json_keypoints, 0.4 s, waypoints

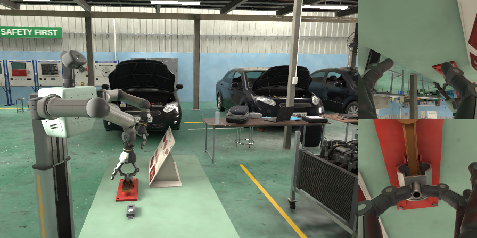R 419 -13 71, -6 -3 -100, -90 -42 7, 10, tips 0 -16 128, 23 81 144, 0 11 130, -23 81 144. L 283 367 129, -5 -55 -84, 98 -19 7, 73, tips 0 46 145, 23 -99 132, 0 -45 147, -23 -100 132. Base. Camera 1170 -1341 684, -31 93 -19, 95 32 0
{"right": {"points": [425.7, -9.7, 190.5, 432.0, -7.2, 69.8, 405.3, -19.7, 71.8], "thumb": [0.0, -15.9, 128.4], "index": [23.0, 80.8, 144.1], "middle": [0.0, 11.3, 130.0], "ring": [-23.0, 80.8, 144.1]}, "left": {"points": [288.4, 432.2, 229.2, 328.5, 357.8, 132.2, 237.3, 375.8, 125.4], "thumb": [0.0, 46.3, 144.8], "index": [23.0, -99.3, 132.1], "middle": [0.0, -44.6, 146.5], "ring": [-23.0, -99.7, 131.8]}, "base": [0.0, 0.0, 0.000]}

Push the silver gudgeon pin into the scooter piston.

{"right": {"points": [425.0, -9.7, 187.0, 431.7, -6.9, 66.2, 404.2, -19.8, 68.2], "thumb": [0.0, -16.9, 128.4], "index": [23.0, 80.5, 144.3], "middle": [0.0, 12.1, 130.6], "ring": [-23.0, 80.5, 144.3]}, "left": {"points": [288.3, 432.1, 229.3, 328.5, 357.6, 132.2, 237.3, 375.7, 125.4], "thumb": [0.0, 45.5, 145.0], "index": [23.0, -103.3, 128.1], "middle": [0.0, -44.7, 146.4], "ring": [-23.0, -103.6, 127.8]}, "base": [-0.1, 0.1, 0.000]}
